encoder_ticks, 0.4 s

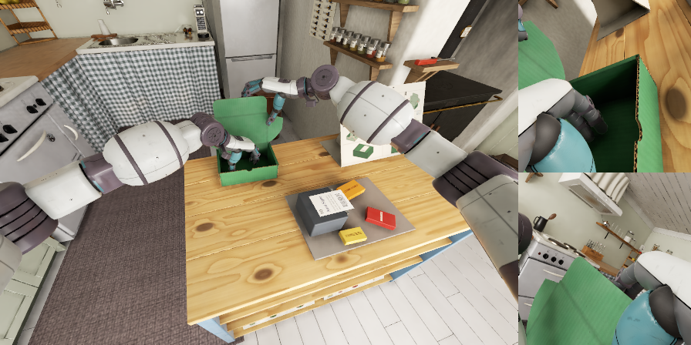R joints 87 47 -50 87 108 -42 -39, 876 -160 229, 28 49 -83, 49 67 56, 103, tips 22 -4 153, 29 119 155, 6 120 154. L joints 98 26 -80 88 70 -51 -3, 792 -85 36, 7 1 -100, -46 89 -2, 83, tips 21 -6 153, 30 -110 154, 6 -110 154. Torso joints 419. Base. Head -13 45. Camera 222 -18 573, 69 -16 -71, -22 -97 0
3041,2585,1474,3036,3281,1575,1609,103,22,-4,153,29,119,155,6,120,154,3167,2347,1133,3051,2841,1464,2018,83,21,-6,153,30,-110,154,6,-110,154,419,0,0,2048,1901,2563

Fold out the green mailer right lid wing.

3041,2585,1474,3036,3281,1575,1609,103,22,-5,153,29,119,155,6,120,154,3165,2346,1133,3048,2842,1466,2013,84,21,-7,153,30,-109,154,6,-109,155,419,0,0,2048,1901,2563
